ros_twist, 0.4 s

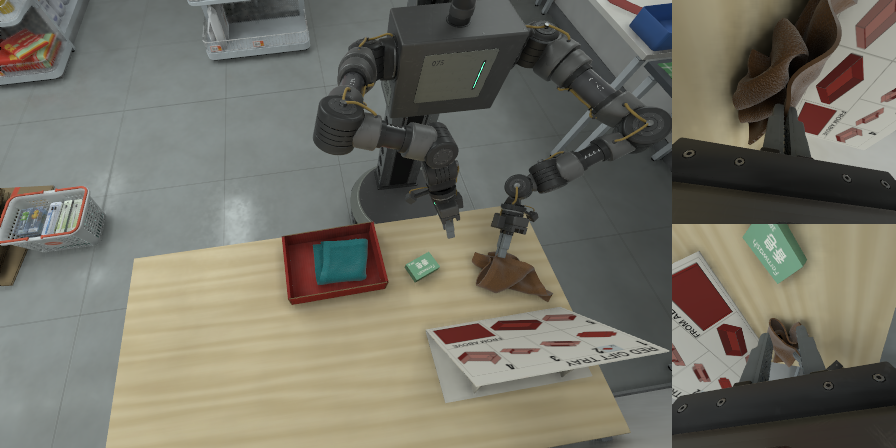R 557 -86 164, 42 26 -87, -90 8 -42, 30. L 612 96 61, 78 -31 -54, 57 2 82, 3. Base. Camera 921 -436 995, -45 3 -89, 12 99 -2

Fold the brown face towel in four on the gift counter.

right_twist: {linear: {x: -0.004, y: 0.043, z: -0.042}, angular: {x: 0.21, y: -0.01, z: -0.35}}
right_gripper: {position: 0.030}
left_twist: {linear: {x: 0.007, y: 0.017, z: 0.030}, angular: {x: -0.14, y: 0.14, z: -0.18}}
left_gripper: {position: 0.004}
cmd_vel: {linear: {x: 0.000, y: 0.000}, angular: {z: 0.000}}
